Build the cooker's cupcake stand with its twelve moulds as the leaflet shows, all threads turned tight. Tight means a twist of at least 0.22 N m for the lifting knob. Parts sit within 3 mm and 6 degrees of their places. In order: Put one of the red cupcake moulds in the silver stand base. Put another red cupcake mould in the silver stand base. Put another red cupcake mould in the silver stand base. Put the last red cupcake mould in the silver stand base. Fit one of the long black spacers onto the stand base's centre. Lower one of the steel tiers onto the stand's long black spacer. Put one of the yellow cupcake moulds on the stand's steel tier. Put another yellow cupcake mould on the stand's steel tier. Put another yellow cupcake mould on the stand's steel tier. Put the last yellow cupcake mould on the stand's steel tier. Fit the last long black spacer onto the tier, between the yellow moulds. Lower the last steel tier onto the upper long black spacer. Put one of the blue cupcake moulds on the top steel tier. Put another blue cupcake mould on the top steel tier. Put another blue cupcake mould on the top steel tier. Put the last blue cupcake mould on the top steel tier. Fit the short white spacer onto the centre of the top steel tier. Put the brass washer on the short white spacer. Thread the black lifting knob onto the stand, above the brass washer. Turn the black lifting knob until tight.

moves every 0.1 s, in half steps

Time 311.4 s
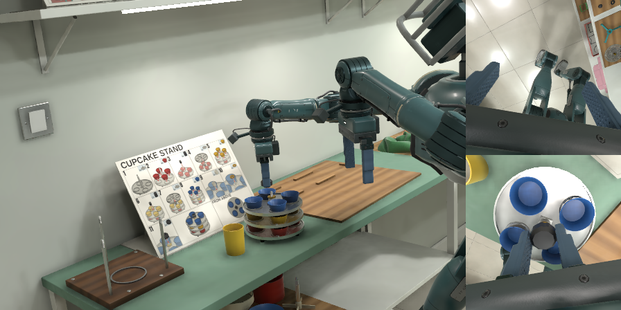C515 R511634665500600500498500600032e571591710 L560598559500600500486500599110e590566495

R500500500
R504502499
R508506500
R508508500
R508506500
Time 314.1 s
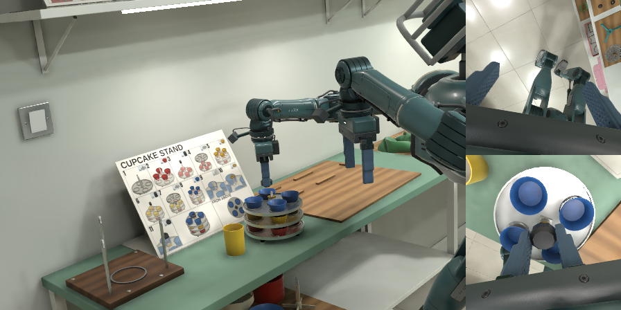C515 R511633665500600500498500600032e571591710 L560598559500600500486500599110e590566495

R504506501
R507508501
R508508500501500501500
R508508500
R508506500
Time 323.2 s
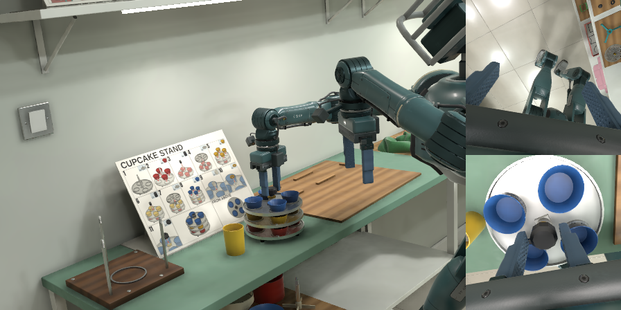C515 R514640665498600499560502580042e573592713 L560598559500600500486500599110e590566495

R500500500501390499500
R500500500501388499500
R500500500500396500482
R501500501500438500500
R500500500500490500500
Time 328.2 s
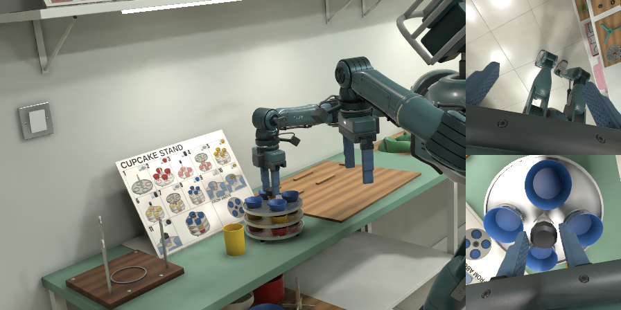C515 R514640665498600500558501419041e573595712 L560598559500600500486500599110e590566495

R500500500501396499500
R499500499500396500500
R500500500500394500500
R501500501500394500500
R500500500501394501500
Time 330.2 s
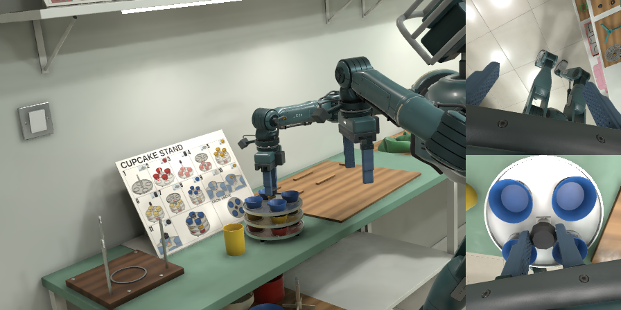C515 R514641665499600500537501593033e573591713 L560598559500600500486500599110e590566495

R500500500497612500500
R500500500497612500500
R500500500499614501500
R500500500499614501500
R499500499499612501500
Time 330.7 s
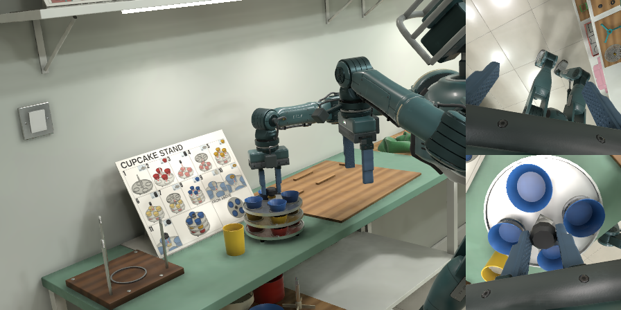C515 R514641665499600500600501504033e573593712 L560598559500600500486500599110e590566495

R499500499497612503500
R500500500497612503500
R500500500499612501500
R500500500500612500500
R500500500499612501500
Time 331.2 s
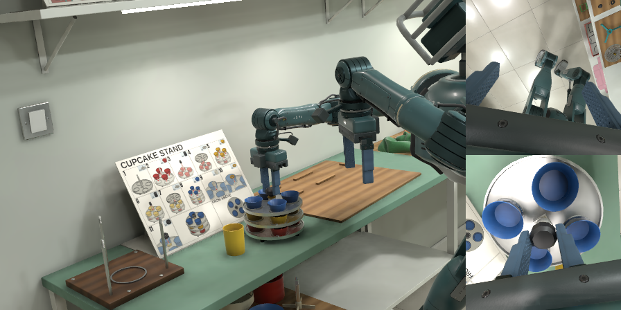C515 R514641665499600499555500416033e573594712 L560598559500600500486500599110e590566495

R500500500499612501500
R500500500500612500500e499512496
R499500499500614500500
R500500500497614500500
R500500500497612500500
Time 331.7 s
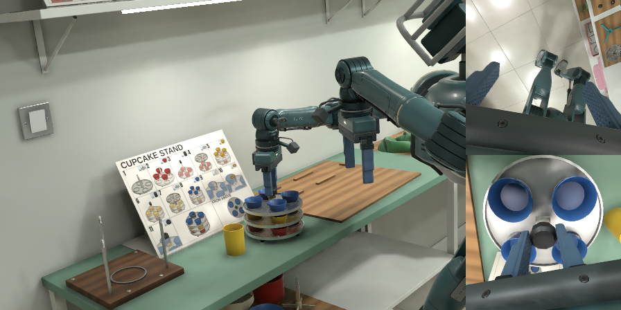C515 R514641665499600500455499411033e573597712 L560598559500600500486500599110e590567495

R500500500497612500500
R500500500499612501500
R500500500499612501500
R500500500499612501500
R499500499497612503500
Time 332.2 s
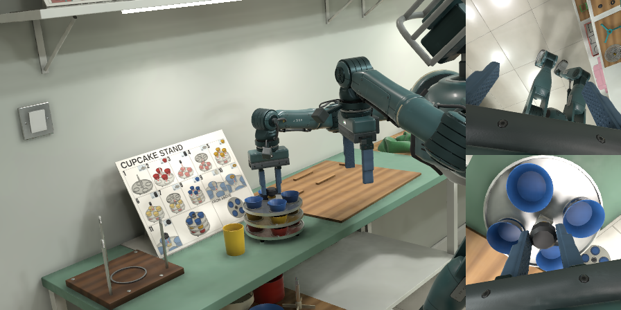C515 R514641665499600500400499493033e573599711 L560598559500600500486500599110e590567495

R499500499497606503500
R500500500499566501500
R500500500500524503500
hold
hold
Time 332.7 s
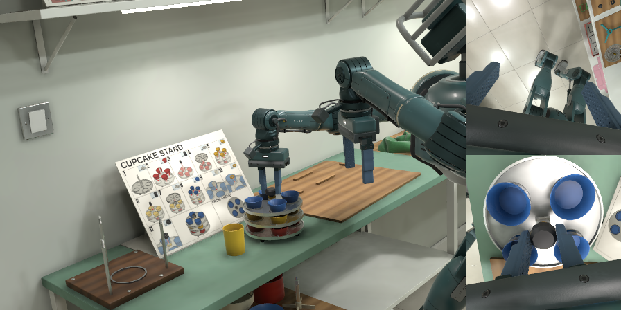C515 R514641665499600499409499542033e573601711 L560598559500600500486500599110e590567495

R500500500501456501510
R500500500501414501508
R499500501501396501500
R499500501501396501500
R500500500500396500500
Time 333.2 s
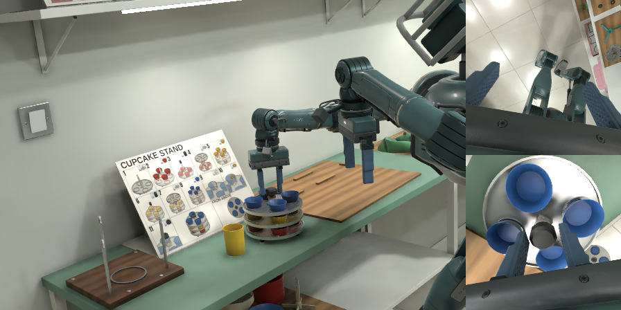C515 R514641665499600500403499474041e573599711 L560598559500600500486500599110e590567495

R500500500500394500500
R500500500501394501500
R500500500501396501500
R500500500500396500500
R500500500501396499500
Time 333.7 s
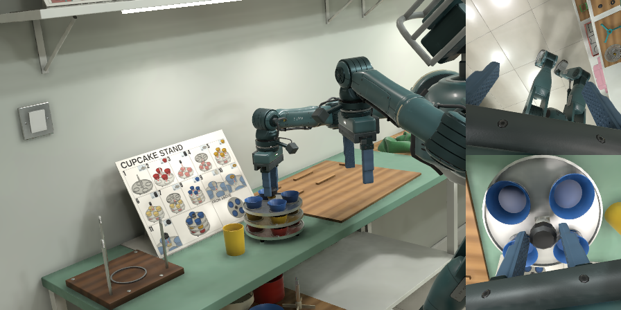C515 R514641665498600499458499409041e573596712 L560598559500600500486500599110e590567495

R500500500503394500500
R499498499501394501500
R500500500500396500500
R500500500500396500500
R500500500500394500500
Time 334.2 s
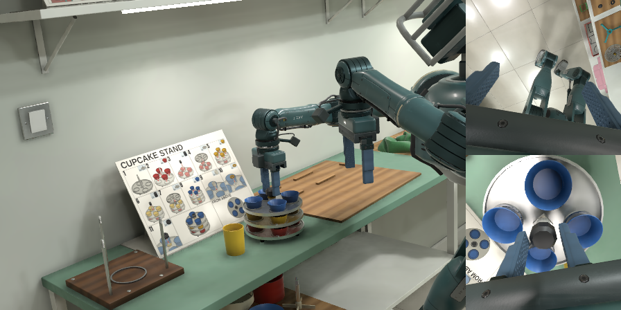C515 R514641665498600499559500419041e573594712 L560598559500600500486500599110e590567495

R500500500501394499500
R500500500503396500500
R500500500501396501500
R500500500500394500500
R500500500500394500500
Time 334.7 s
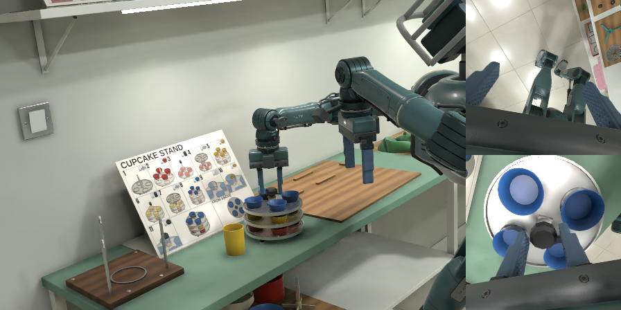C515 R514641665498600499600502504041e573593713 L560598559500600500486500599110e590567495

R500500500500396500500
R500500500501396499500
R500500500503396500500
R500500500501394501500
R501500501500394500500
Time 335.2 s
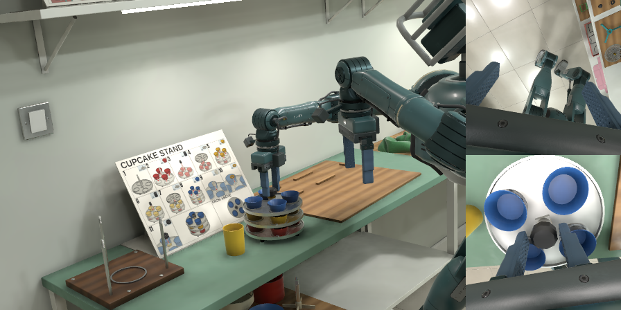C515 R514641665498600500561501579041e573592713 L560598559500600500486500599110e590567495

R500500500501396499500
R499500501503396500500
R500500500500402500483
R500500500500442500500
R500500500500492500500
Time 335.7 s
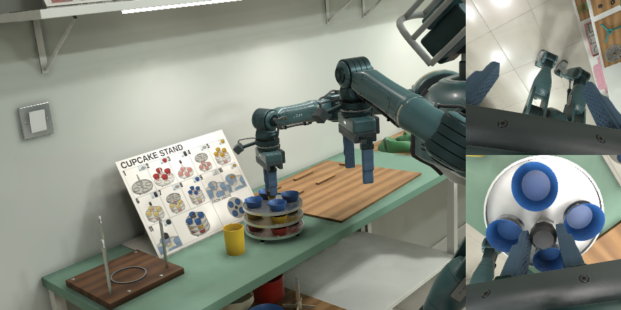C515 R514641665499600499474501597034e573591713 L560598559500600500486500599110e590567495

R500500500500548500500
R500500500500590500500
R500500500500608500500
R500500500500612500500
R500500500499614501500
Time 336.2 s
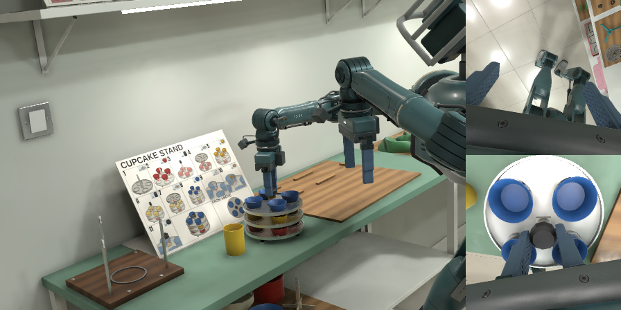C515 R514641665499600500545501589033e573591713 L560598559500600500486500599110e590567495

R500500500499614501500
R500500500497612500500
R500500500497612500500
R500500500499612501500
R500500500499612501500
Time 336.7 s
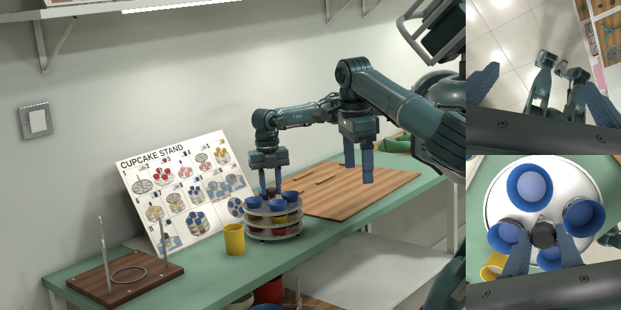C515 R514641665499600500600501506033e573593712 L560598559500600500486500599110e590567495

R500500500499612501500
R500500500499612501500
R500500500499612501500
R500500500499612501500
R500500500499612501500e501516499
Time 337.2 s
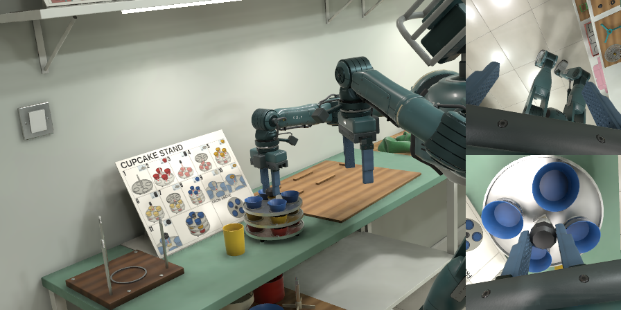C515 R514641665499600499556500417033e573594712 L560598559500600500486500599110e590567495

R500500500499612501500
R500500500500614500500
R500500500500614500500
R500500500499612501500
R500500500497612500500
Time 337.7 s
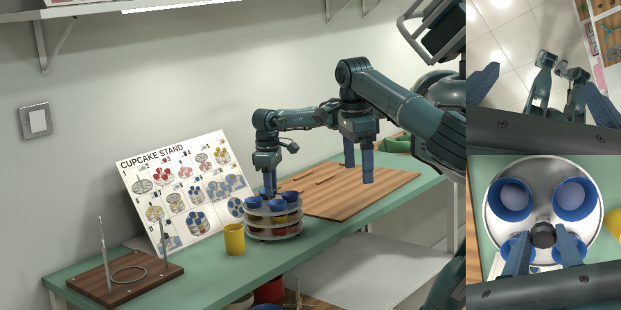C515 R514641665498600500456499410032e573597712 L560598559500600500486500599110e590566495

R500500500497612500500
R500500500497612500500
R500500500499612501500
R500500500499612501500
R499500499499612501500
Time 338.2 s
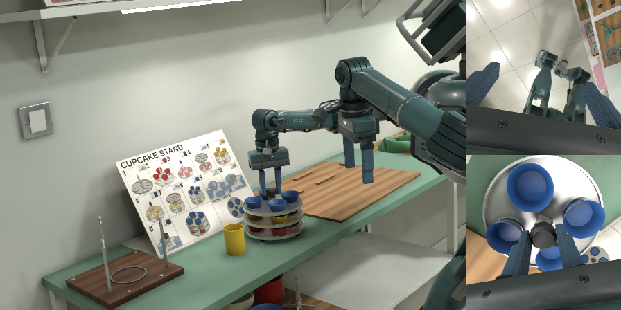C515 R514641665499600500402499482032e573600711 L560598559500600500486500599110e590566495

R499500499499606501500
R499500499497566503500
R499500499499524501500
hold
hold
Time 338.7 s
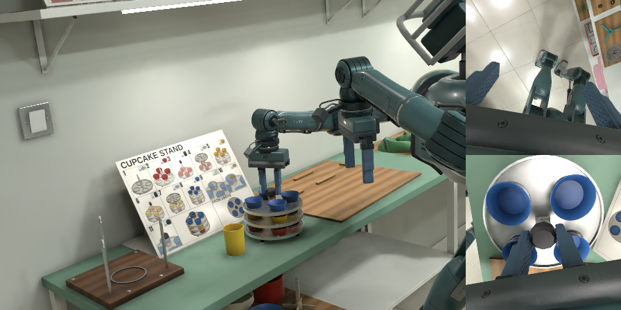C515 R514641665499600499409500542032e573601710 L560598559500600500486500599110e590566495

R500498500501454501510
R500498500501408501509
R500498500501388501500
R500500500500386500500
R499500501500386500500
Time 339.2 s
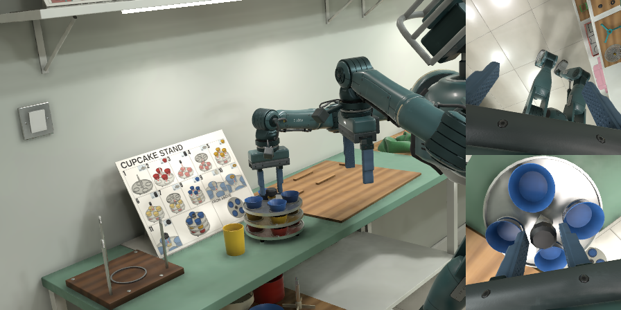C515 R514641665499600500402499479041e573599711 L560598559500600500486500599110e590566495

R499500501501388501500
R500500500501388501500
R500500500501388499500
R500500500501388499500
R500500500501386501500
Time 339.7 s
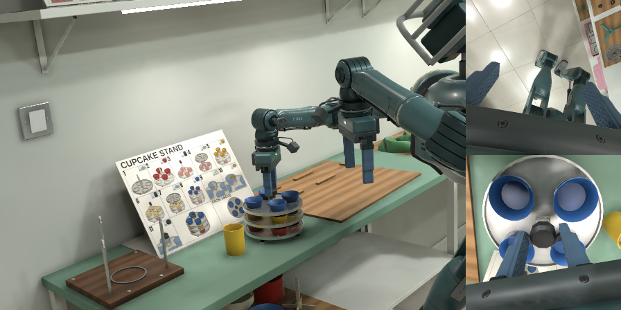C515 R514641665499600499479499402041e573596712 L560598559500600500486500599110e590566495

R500500500501386501500
R500500500500388500500
R500500500500388500500
R500500500500388500500
R500500500503388500500
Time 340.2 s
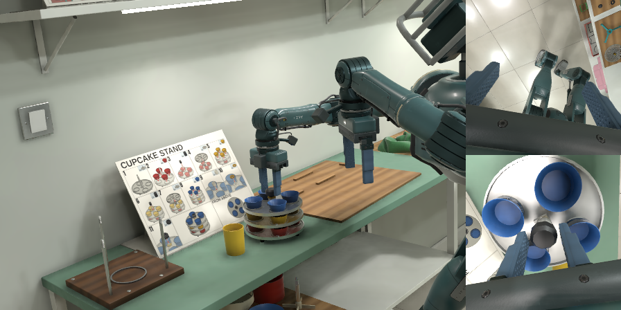C515 R514641665498600499574501433041e573594713 L560598559500600500486500599110e590566495

R500500500503386500500
R501500499500386500500
R500500500500388500500
R500500500500388500500
R500500500503388500500
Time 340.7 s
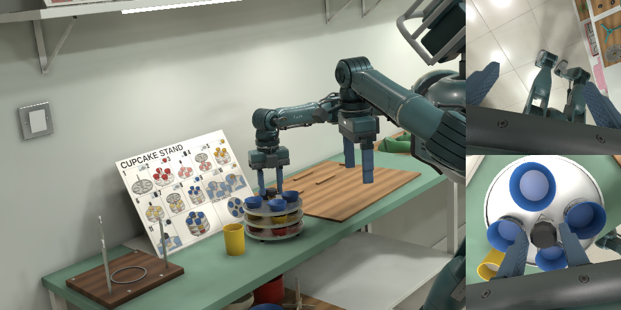C515 R514641665498600499598502521041e573593713 L560598559500600500486500599110e590566495

R500500500503388500500
R500498500501386499500
R500500500500386500500
R500500500500388500500
R501500501503388500500
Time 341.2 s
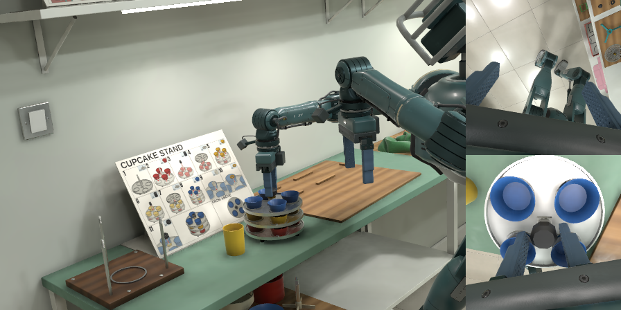C515 R514641665498600499531501595041e573591713 L560598559500600500486500599110e590566495

R500500500503396500483
R500500500500438500500
R499500501500488500500
R500500500500542500500
R500500500497582500500
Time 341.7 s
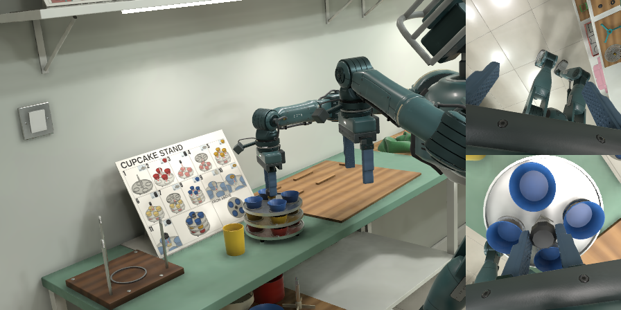C515 R514641665498600500486500599032e573591713 L560598559500600500486500599110e590566495

R500500500497598500500
R499500499497600500490
R499500499497602500500
R500500500497602500500
R500500500499600501500
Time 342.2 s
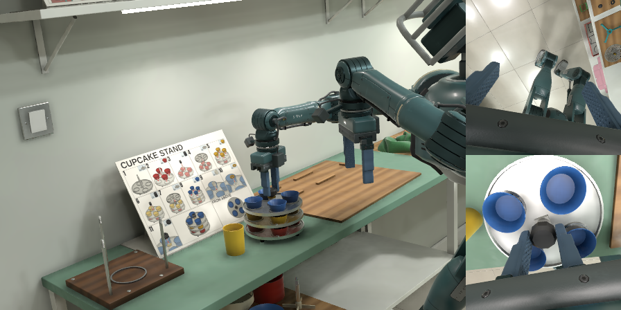C515 R514641665499600500571501571032e573592713 L560598559500600500486500599110e590566495

R500500500499600501500
R500500500497602503500
R500500500497602503500
R497500500499600501500
R497500500499600501500
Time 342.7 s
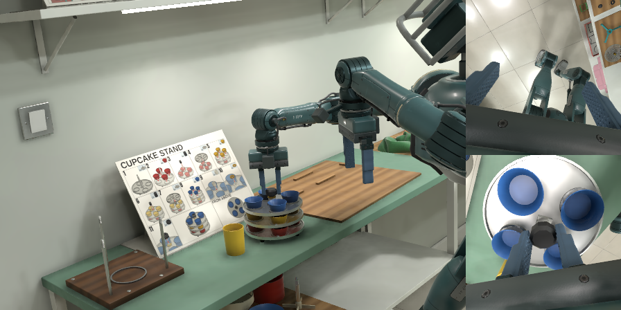C515 R514641665500600499599500485032e573593712 L560598559500600500486500599110e590566495

R500500500500602503500
R500500500500602503500
R500500500500600503500
R500500500499600501500
R500500500500602500500
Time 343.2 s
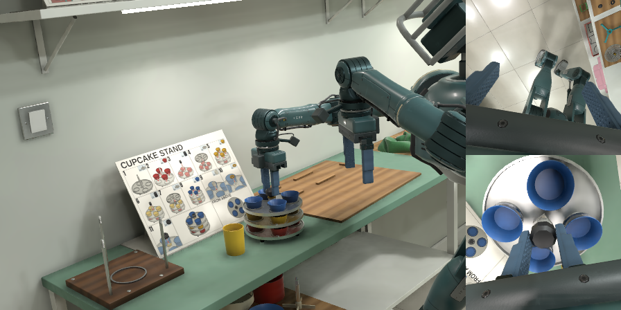C515 R514641665499600499555500417032e573594712 L560598559500600500486500599110e590566495

R500500500500598500500
R500500500500582500500
R500500500500566500500
R500500500500558500500e500510497
R500500500499556501500
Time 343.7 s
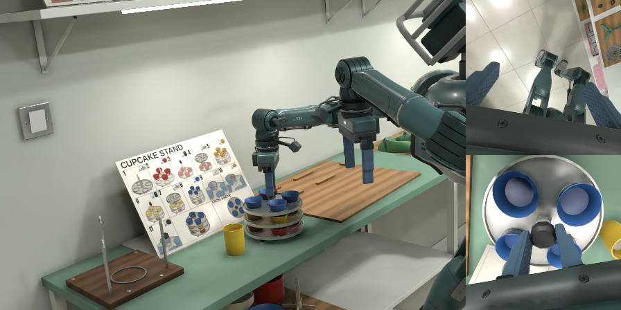C515 R514641665499600500477499403031e573596712 L560598559500600500486500599110e590566495

R500500500499556501500
R500500500499556501500
R500500500497556500500
R500500500497558500500
R500500500499558501500
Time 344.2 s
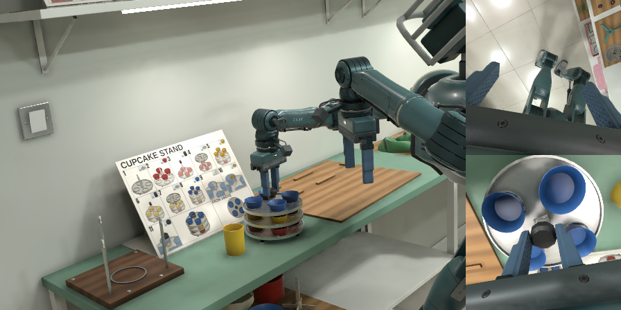C515 R514641665499600500431499427032e573597711 L560598559500600500486500599110e590566495

R500500500499554501500
R500500500499540501500
R500500500500488500500
hold
hold
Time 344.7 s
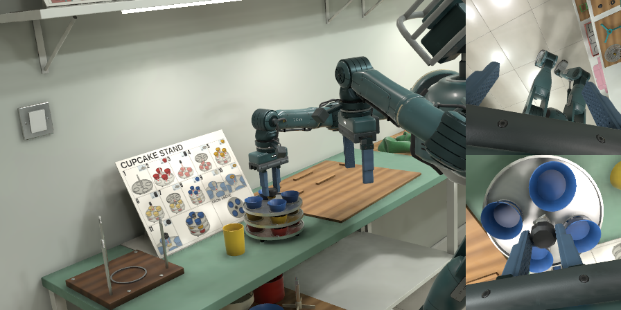C515 R514641665499600500421499439031e573598711 L560598559500600500486500599110e590566495

hold
hold
R500502500500508500500
R500504500500518500500
R500506500500524500500
R500506500500524500500
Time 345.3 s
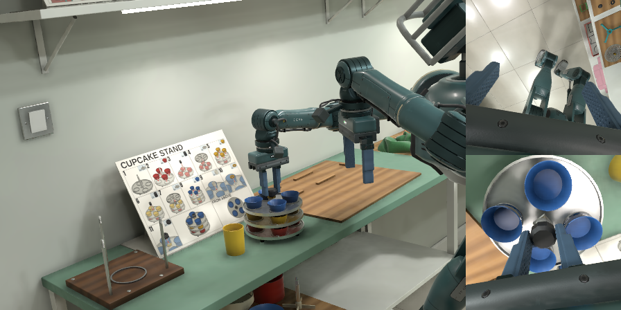C515 R514641665499600500414499449031e573598711 L560598559500600500486500599110e590566495

R500506500500518500500
R500506500500514500500
R500506500500510500500
R500506500500510500500
R500506500500510500500
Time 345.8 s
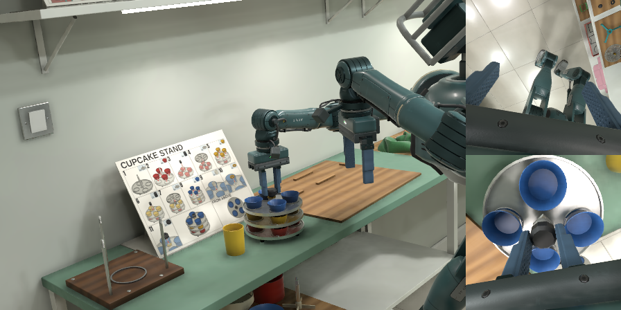C515 R514641665499600500410499457031e573598711 L560598559500600500486500599110e590566495

R500506500500510500500
R500506500500510500500
R500506500500510500500
R500506500500510500500
R500506500500510500500
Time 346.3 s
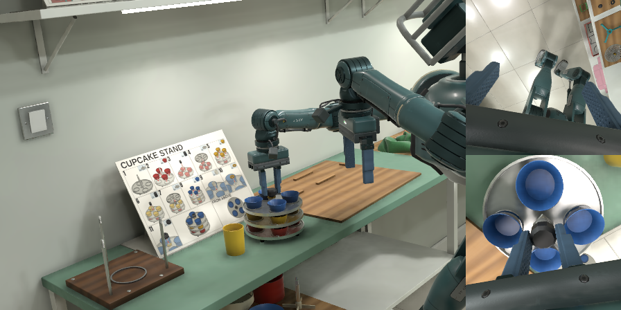C515 R514641665499600500407499464031e573598711 L560598559500600500486500599110e590566495

R500506500500510500500
R500506500500512500500
R500506500500512500500
R500506500500510500500
R500506500500510500500
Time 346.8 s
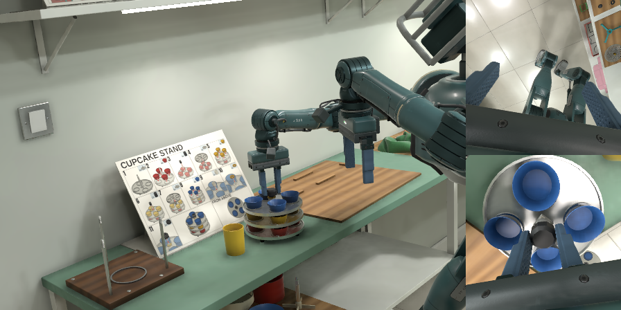C515 R514641665499600500405499470031e573599711 L560598559500600500486500599110e590566495

R500500500500500500500
hold
hold
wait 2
R500500500500498500518
hold
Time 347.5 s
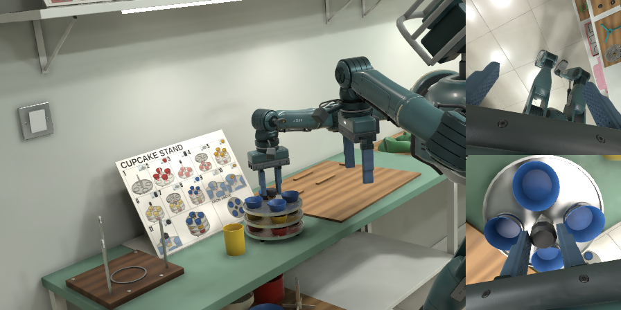C515 R514641665499600500405499470039e573599711 L560598559500600500486500599110e590566495

hold
hold
hold
R500480500
R500452500
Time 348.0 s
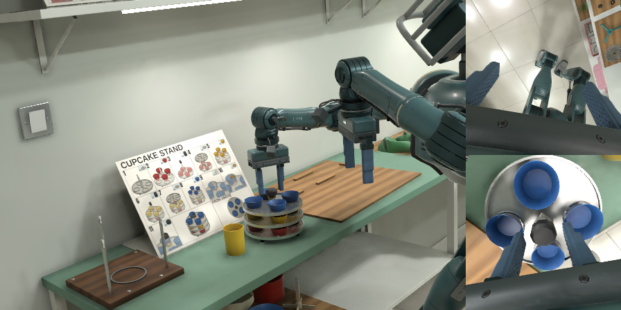C515 R514638665499600500405499470050e573598711 L560598559500600500486500599110e590566495

R511428500e500450511
R528420503e506432523
R552426507e521426541 Le501498499
R575444507500500500530e533428549
R591460508500500497500e540452554
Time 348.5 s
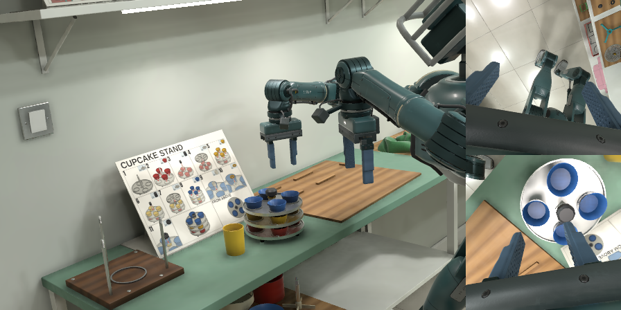C515 R527620666499600500405499470057e576581719 L560598559500600500486500599110e590567495

R593470508e540474548
R585476508e540478545
R575482507e536476535
R559484505e527478524
R545488503
